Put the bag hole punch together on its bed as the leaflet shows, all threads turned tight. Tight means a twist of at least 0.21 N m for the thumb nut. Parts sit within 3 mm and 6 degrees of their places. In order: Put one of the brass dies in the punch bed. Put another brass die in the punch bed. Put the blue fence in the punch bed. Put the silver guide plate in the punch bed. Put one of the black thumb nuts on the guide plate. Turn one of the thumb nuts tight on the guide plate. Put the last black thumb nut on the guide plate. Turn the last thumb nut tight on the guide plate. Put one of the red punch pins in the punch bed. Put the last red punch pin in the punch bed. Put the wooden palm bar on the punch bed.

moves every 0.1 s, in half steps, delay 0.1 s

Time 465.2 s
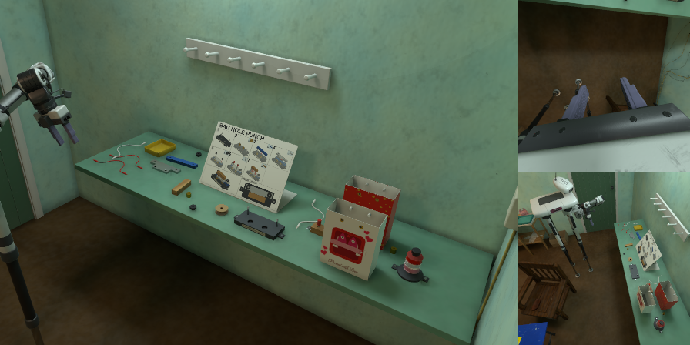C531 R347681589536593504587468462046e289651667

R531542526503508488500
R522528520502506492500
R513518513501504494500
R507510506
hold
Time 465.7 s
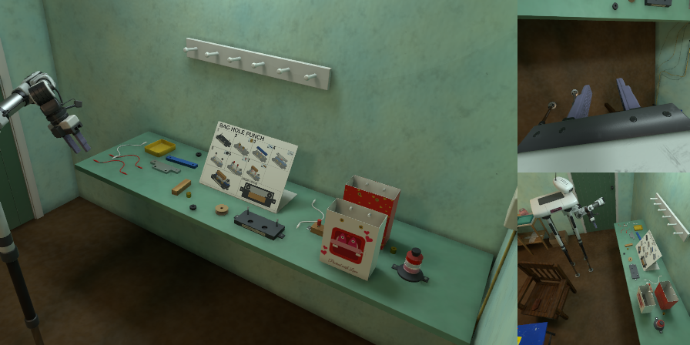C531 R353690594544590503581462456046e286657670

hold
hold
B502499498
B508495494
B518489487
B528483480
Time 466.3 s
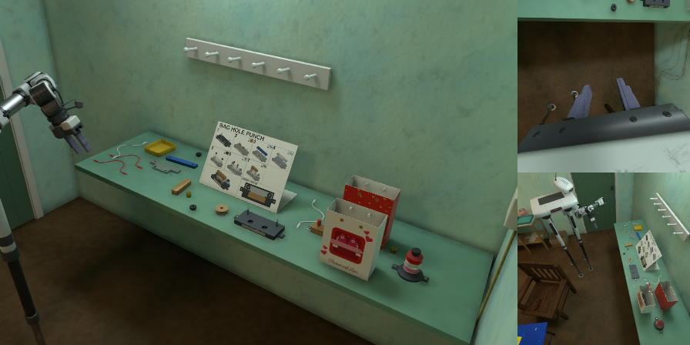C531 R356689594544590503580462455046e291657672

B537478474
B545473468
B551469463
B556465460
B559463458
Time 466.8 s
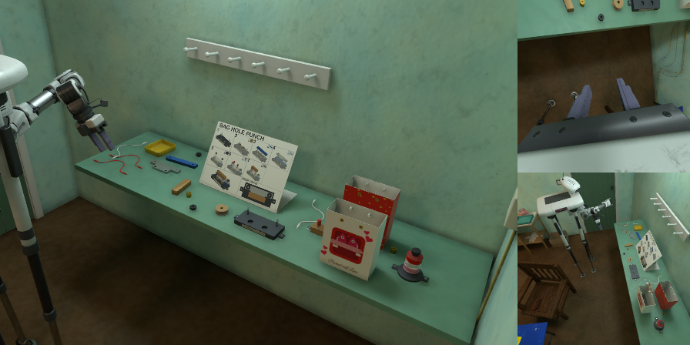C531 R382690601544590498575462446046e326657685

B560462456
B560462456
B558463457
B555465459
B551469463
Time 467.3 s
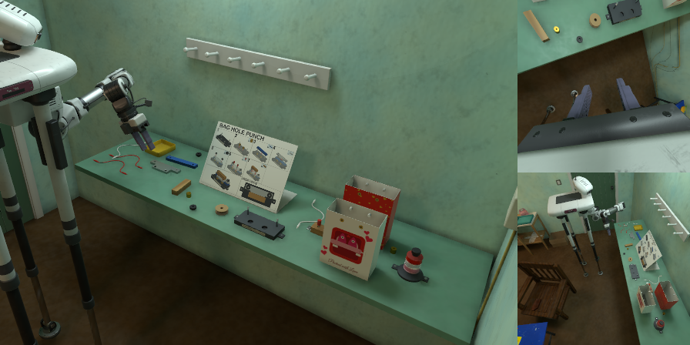C531 R415690604543590491567462436046e375657696

B545473467
B538477473
B529482479
B520488486
B509495493
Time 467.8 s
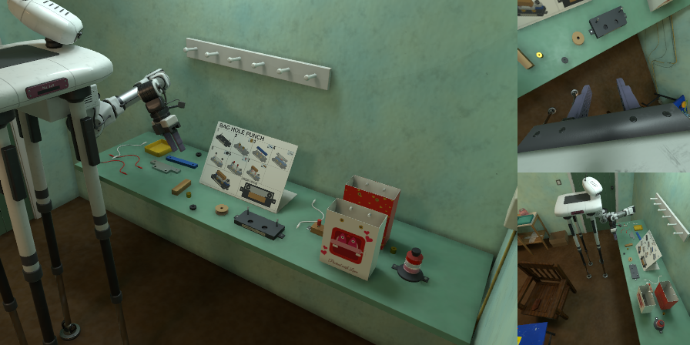C531 R439690603542590487560462429046e404657698

hold
hold
hold
hold
hold
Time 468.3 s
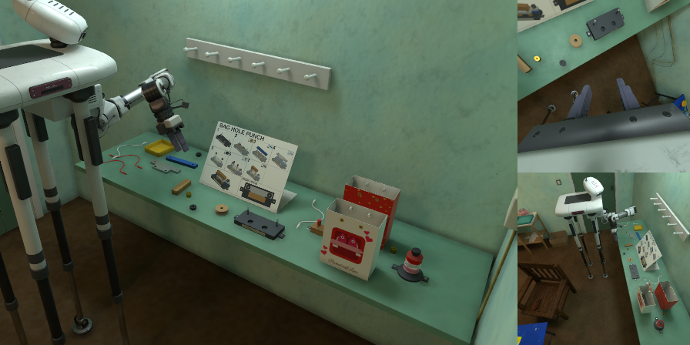C531 R439690603542590487559462429046e405657698

hold
R500512508504502501500
R502526519506504499500
R504544534510508500500
R505556547514510501500
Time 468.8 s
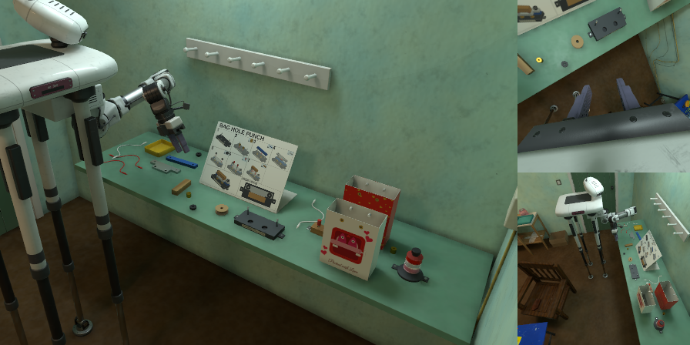C531 R439693605542590489558464427046e403659701

R508574562516512502500
R510586572516512502500
R508592578514514501500
R508594580514514501500
R506596579514516501500e429556539
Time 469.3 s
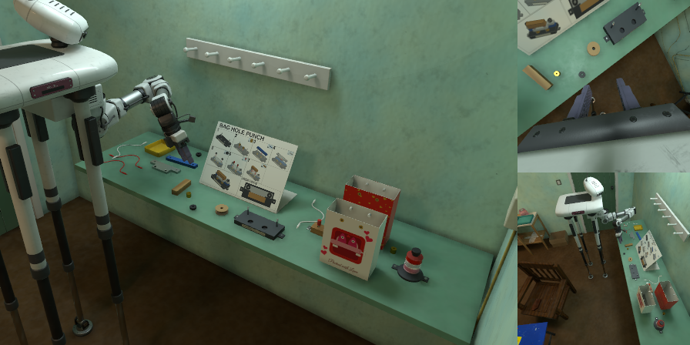C531 R442716625540592497548476416046e389671712

R504596579514516501500
R498598578515516499500
R495598575515514497500
R489598571515514495500
R486594569516516494500
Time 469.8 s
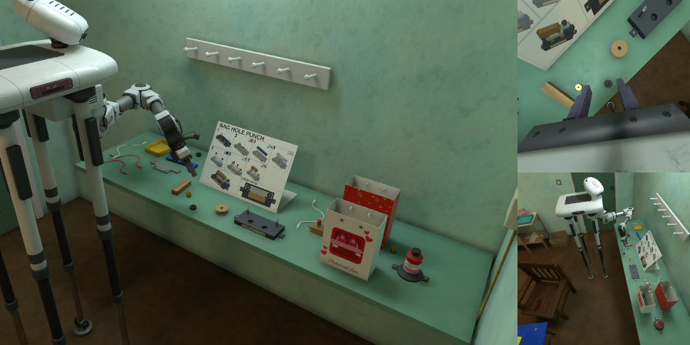C531 R442739642540591502537486408046e370683719

R482586559516516494500
R480576549516514494500
R483562535516512492500
R486548523514510493500e479512501
R491534510510506494500e492510500
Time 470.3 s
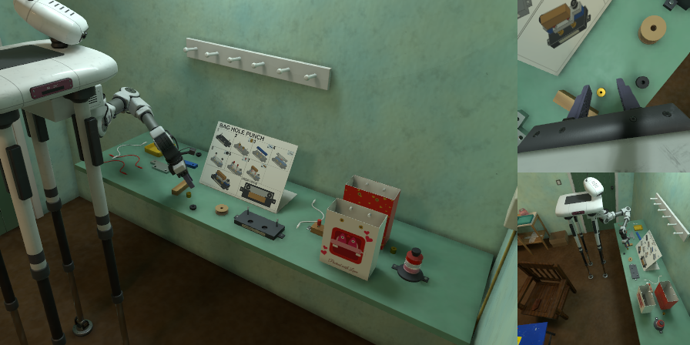C531 R438759655547588510525497403046e358688721

R497524505
R500514500
hold
R500500500
hold
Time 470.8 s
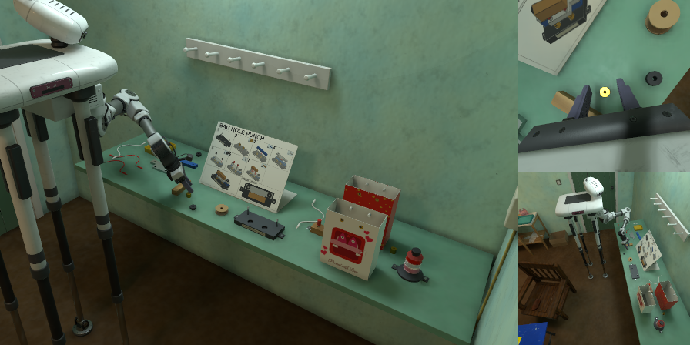C531 R437763656549587511523500403046e358690721

hold
R496516501500500500490
R491532502
R491538502
R496532499
R500520500
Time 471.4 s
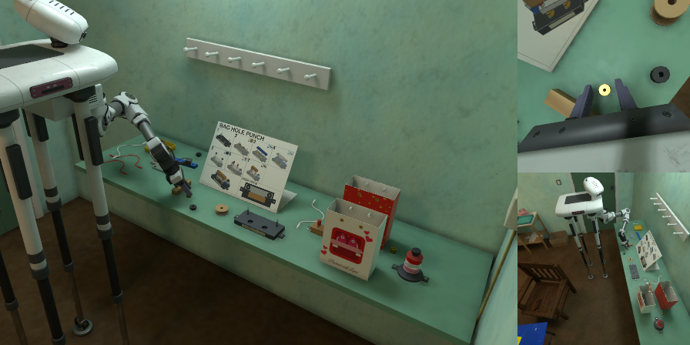C531 R436770656549587511523500403036e356694720

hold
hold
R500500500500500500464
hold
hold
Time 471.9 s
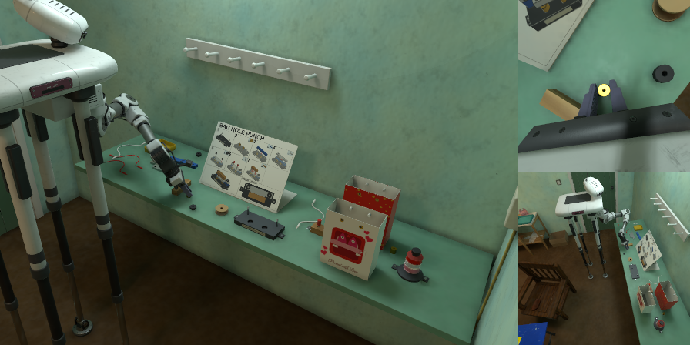C531 R436771656549587511523500403021e357695720

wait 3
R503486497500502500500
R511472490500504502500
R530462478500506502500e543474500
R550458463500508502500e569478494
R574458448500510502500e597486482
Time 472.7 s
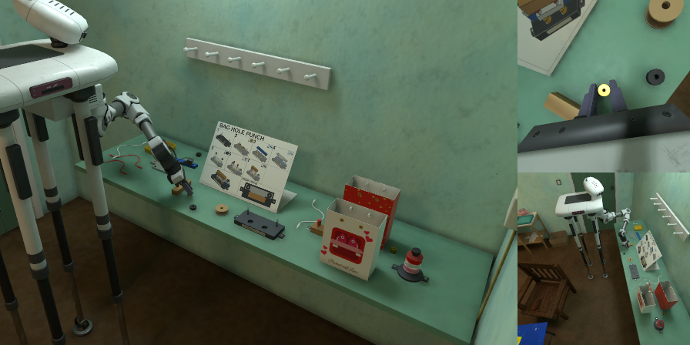C531 R440765653548587510520500402022e364691720

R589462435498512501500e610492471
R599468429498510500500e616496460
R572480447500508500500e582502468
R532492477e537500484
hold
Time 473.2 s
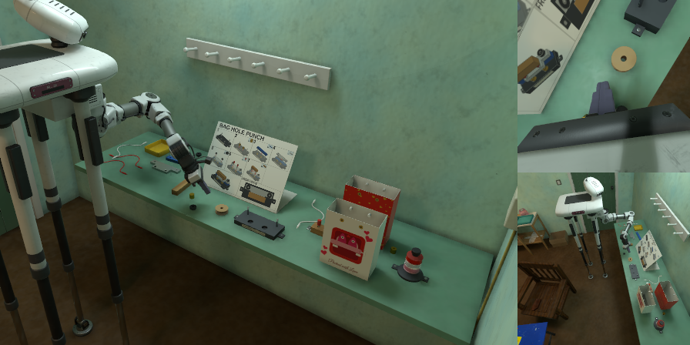C531 R460757639548588505512500401000e387690713

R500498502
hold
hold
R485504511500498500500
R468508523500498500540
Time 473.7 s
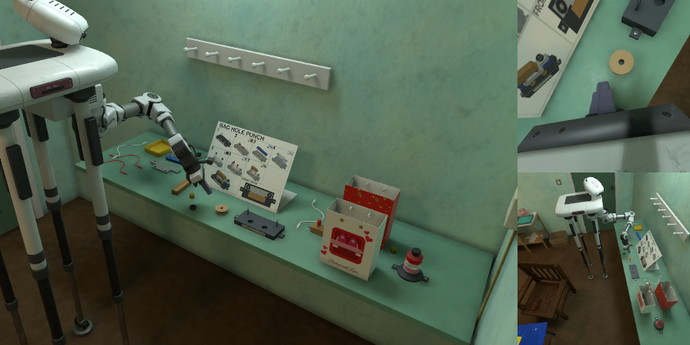C531 R460757639548588505512499401000e386689713

R448512539500496500540
R435514550500494498540
R432514552500492498540
R438514545502492499540e425492521
R455510533502494499533
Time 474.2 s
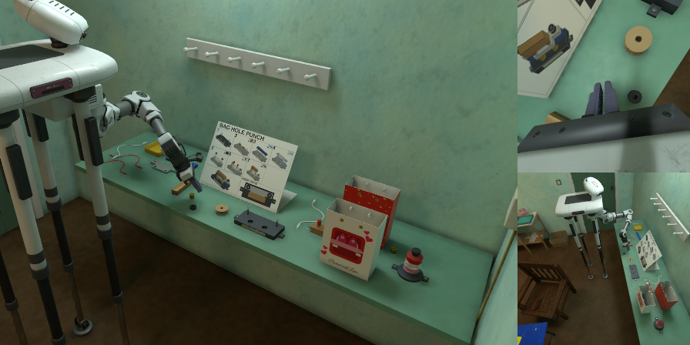C531 R444761651549587508518500402028e367689719

R470508522
R485504511500498500500
R495504505
hold
hold
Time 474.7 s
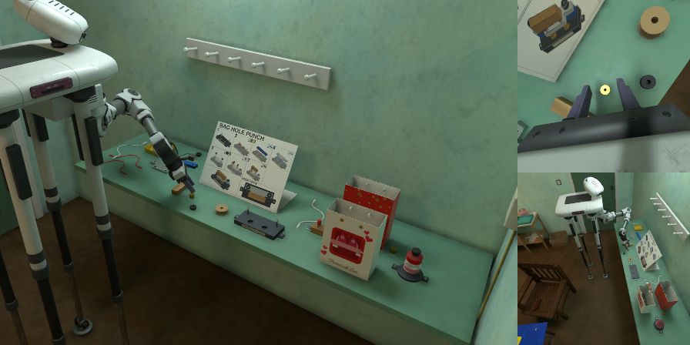C531 R440762654549587510519500402046e361689720

hold
R500510500500500500490
R500522502
R500534502
R500536502
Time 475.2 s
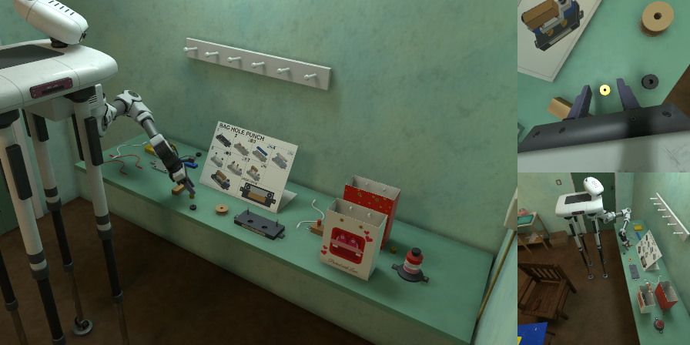C531 R440767654549587510519500402039e361692720

R498530501
R500522502
R500512500
hold
hold
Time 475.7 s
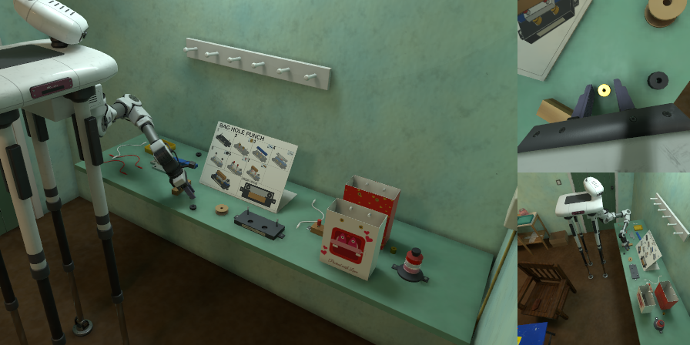C531 R440771654549587510519500402036e361695720

R500500500500500500464
hold
hold
hold
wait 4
R503486497500502500500e508484502
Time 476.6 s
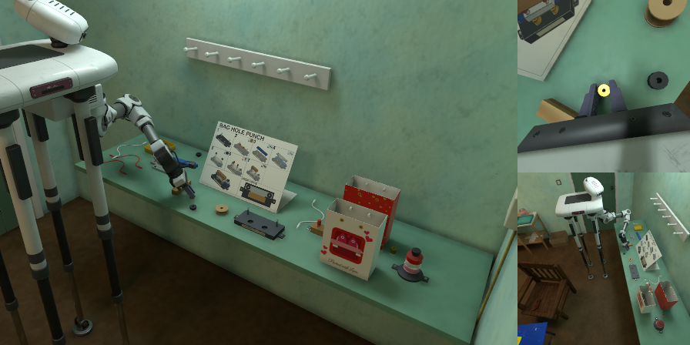C531 R440771654549587510519500402021e361695720

R510472492498504500500
R528462478498508501500
R548462462498510501500
R570460447498510501500e587490480
R585462438498510500500e602490471
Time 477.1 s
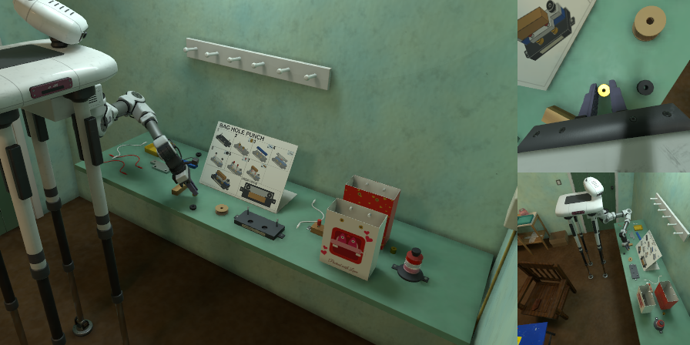C531 R449762647549587505513499401021e372691718

R594466432498512500500e608492460
R599472429498512500500e609496450
R602478428498510500500e604500444
R602484428500508500500e598498441
R603488428500508498500
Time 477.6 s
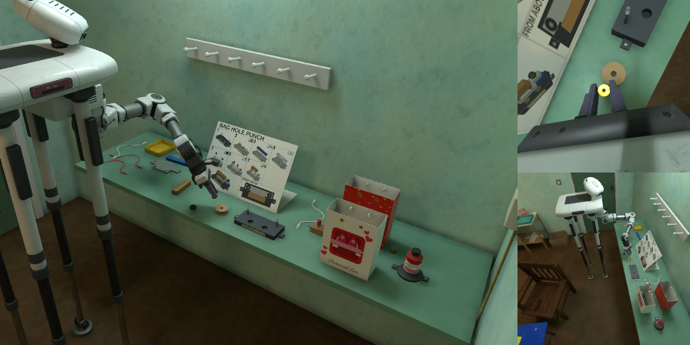C531 R471756631548587500505498400021e399689705

R603492428500508498500
R603498428500508498500
R605500430500508498500
R603506432500506498500
R600508435500506498500
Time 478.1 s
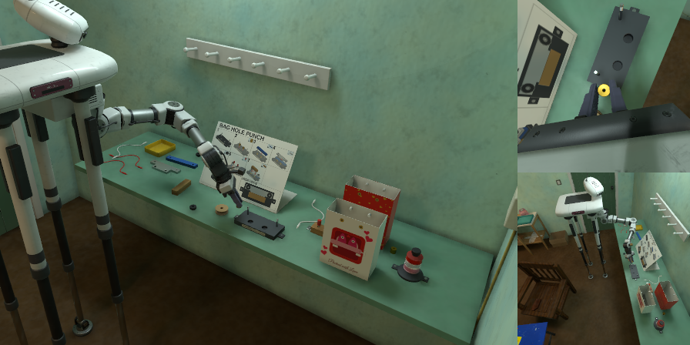C531 R501755610549587497497498400021e420691685

R590516441502506499500
R579518451503506497500
R562524463501506496500
R547526474501504496500
R528528486
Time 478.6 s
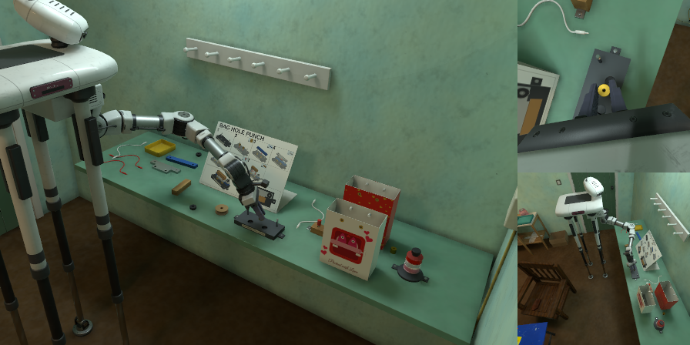C531 R519760598549587496492499400021e430694667

R511524496502502499500
R503516503
R501506502
hold
R500500500
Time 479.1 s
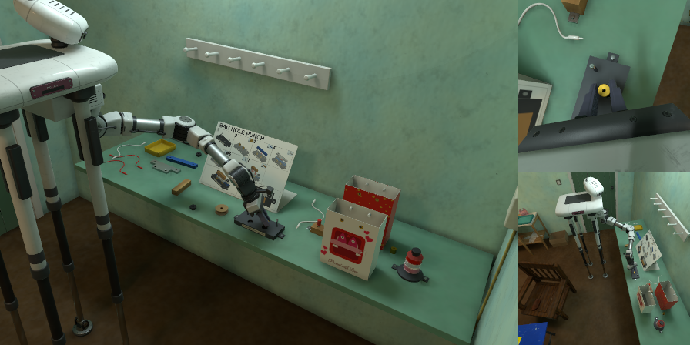C531 R521763597550587496492500400021e430696665

hold
hold
R496500499
R492500498
R490502498
R494504499
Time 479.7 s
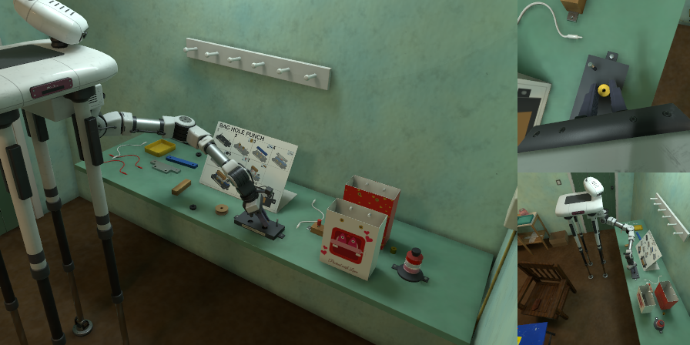C531 R519764597550587496492500400021e430696665

R497508497
R499512498
R500512500
R500510500
R500508500
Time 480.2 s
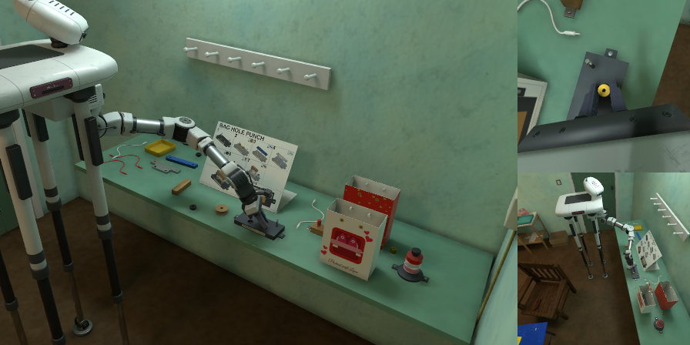C531 R519766597550586496492500400021e430697665

R500510500
R500510500
hold
R500506500
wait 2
R500504500500500502511
R500502500
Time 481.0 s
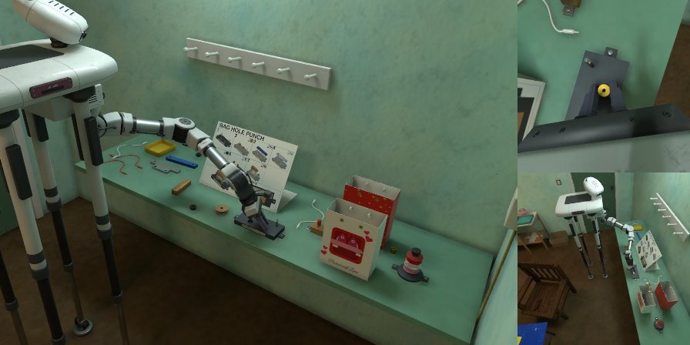C531 R519767597550587496492500400021e430698665

hold
R500500500
hold
hold
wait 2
R500486502e501486504
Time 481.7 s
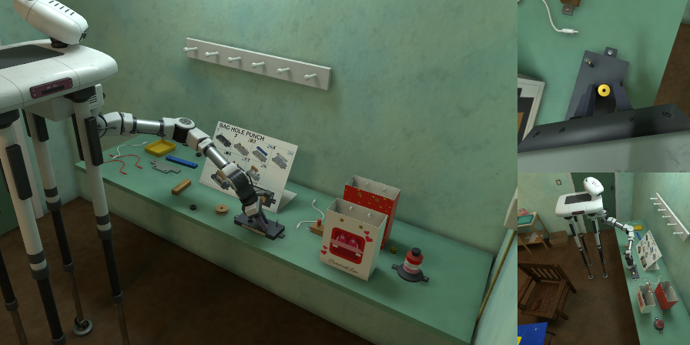C531 R519767597549587496492500400032e430698664

R497470503498496500500
R490450514492488500500
R479440528485480501500
R468426548481470502500
R457422562481466504500
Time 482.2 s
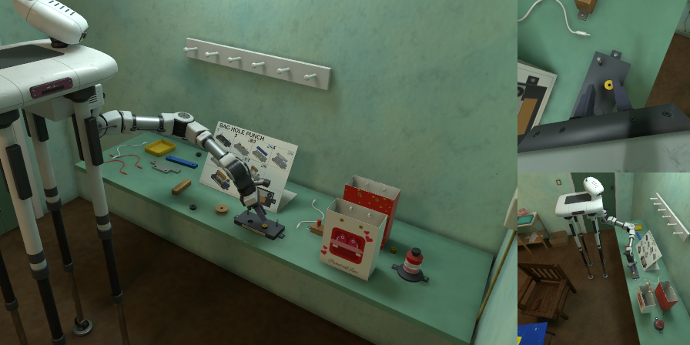C531 R515755602550586495505491401032e427692673

R450420572483462504500
R446424580485460503508
R443428583487460503500
R443430585487460503500
R444430587487460503500
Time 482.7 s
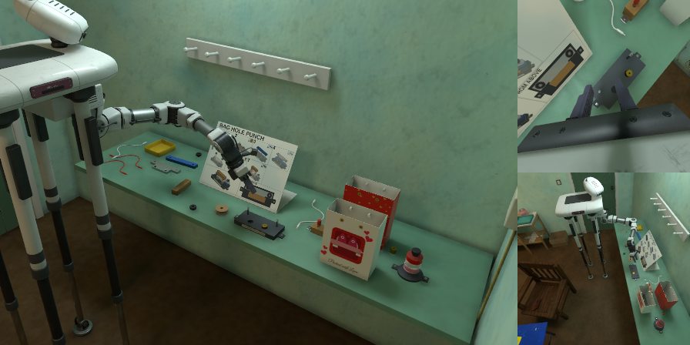C531 R500733624549587500541477412040e414686692

R444432587487460501500
R444432587487460501500
R447434586488462499500
R452438579490466500500
R459446568490470500500
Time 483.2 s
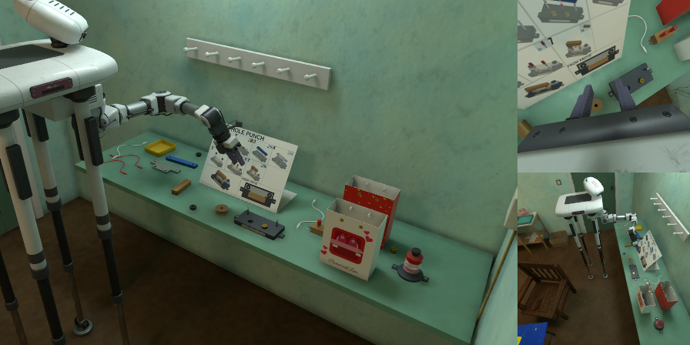C531 R487717646548587507566468432040e399682706

R468454556492476500500
R475462545492480498500
R482472533494486499500
R487482521496490499500
R493492511
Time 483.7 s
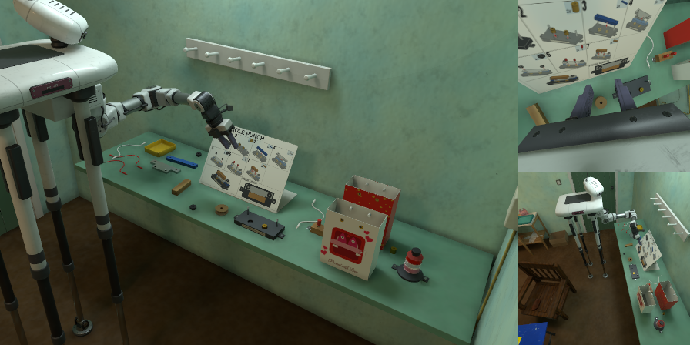C531 R481709655548587508575464444040e390679712

hold
hold
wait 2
B500498500
B500495500
B500493500
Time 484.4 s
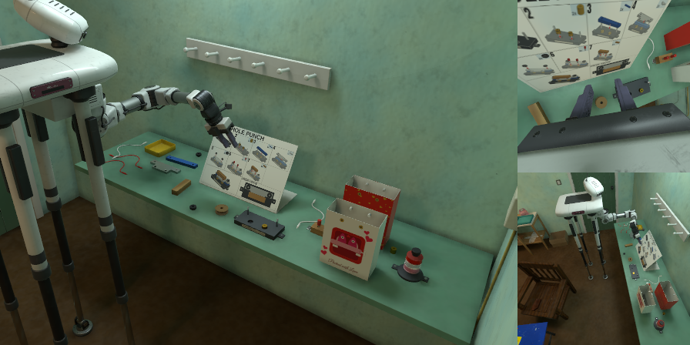C531 R481709655548587508575464444040e391679711

B500491500
B500488500
B500485500
B500483500
B500481500
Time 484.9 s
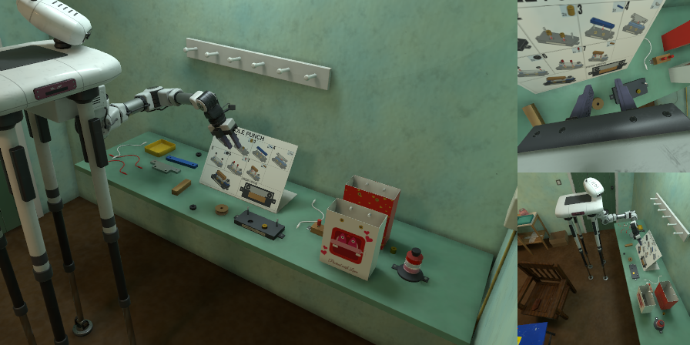C531 R486709652548587508575464444040e396679708

B500479500
B500476501
B500474501
B500472500
B500470500
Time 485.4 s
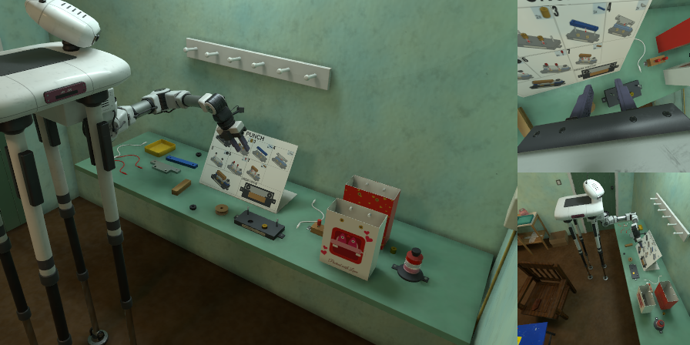C531 R497709644548587509575464444040e406679701

B500468500
B500467500
B500465500
B500463500
B500461501
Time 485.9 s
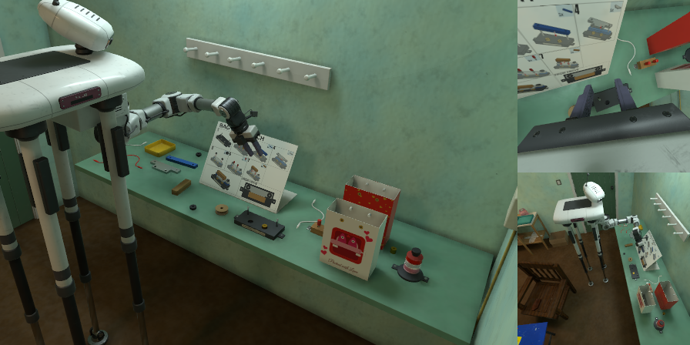C531 R512709635548587509575464444040e421679691

B500460501
B500458500
B500457500
B500456500
B500455501
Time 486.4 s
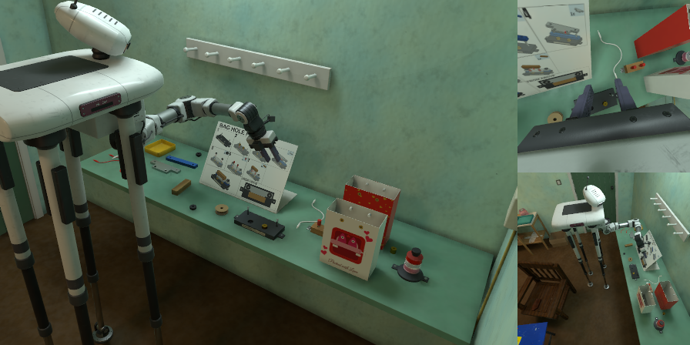C531 R528709625548587509575464444040e438679680

B500454500
B500453500
B500452500
B500452501
B500452501
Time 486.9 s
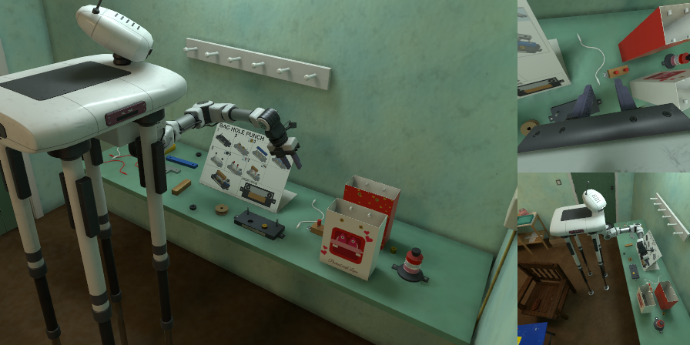C531 R548709612548587509575464444040e458679667

B500451500
B500450500
B500450500
B500451501
B500451501
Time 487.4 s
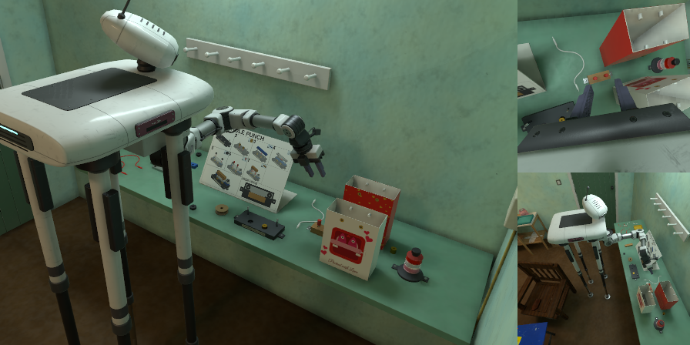C531 R571709597548587509575464445040e479679653

B500452500
B500452500
B500452500
B500453501
B500454500
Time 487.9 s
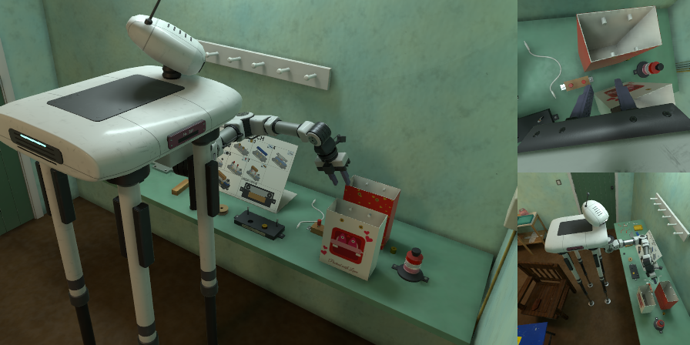C531 R589709585548587509575464445040e500679640

B500455500
B500455500
B500456501
B500458501
B500460500
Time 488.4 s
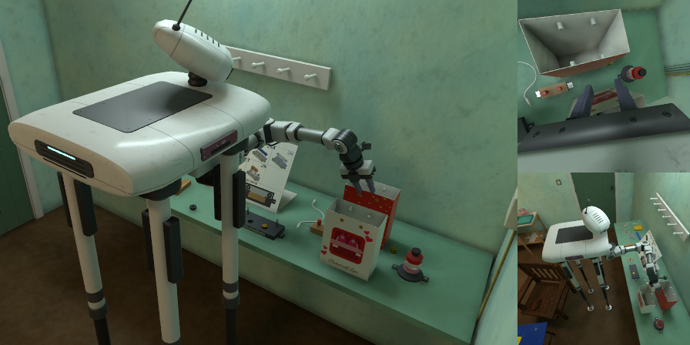C531 R609709572548587509575464445040e519679627

B500461500
B500462500
B500464500
B500466500
B501468501
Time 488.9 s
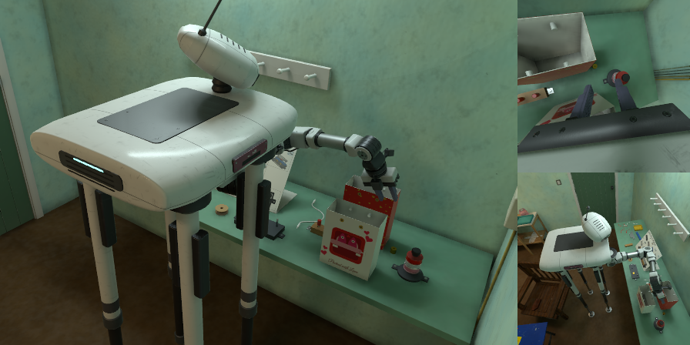C531 R625709562548587509575464445040e534679617

B501470501
B500472500
B499474500
B500476500
B500478500
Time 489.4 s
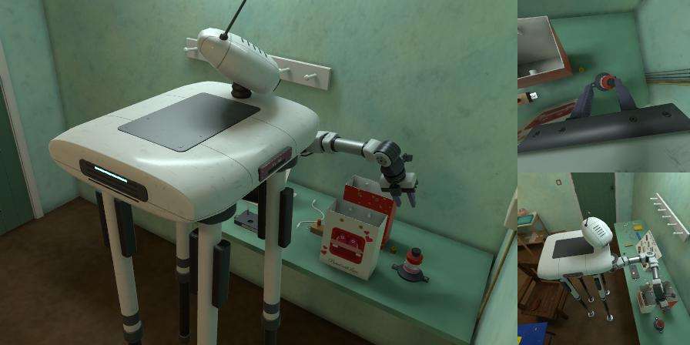C531 R638709554548587509575464445040e546679609

B500480500
B500482500
B500485500
B500488500
B500490500
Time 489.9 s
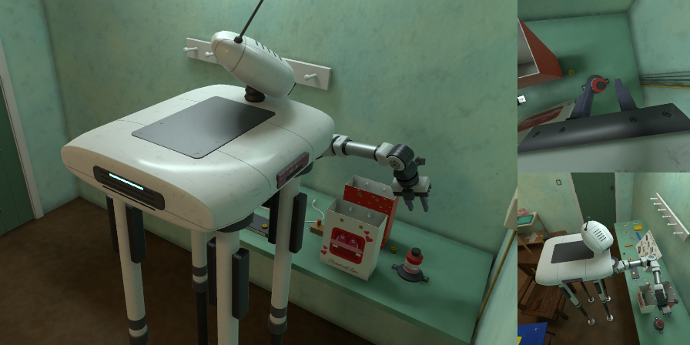C531 R645709549548587509575464445040e553679605

B500492500
B500495500
B500497500
hold
hold
